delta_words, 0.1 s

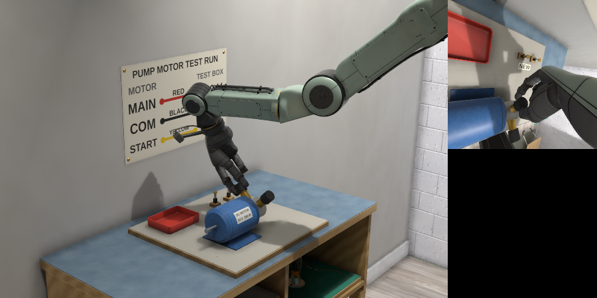R 42 630 1641, 53 71 -46, 1 54 84, 3, tips 6 40 148, 34 72 150, 8 53 91, -13 48 82. Base. Camera 751, 0 30 95, 100 0 0

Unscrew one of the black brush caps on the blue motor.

R right 1 away 1 tipaway 0 close 3t501511499i500490497m500500499r500500499 B500500500
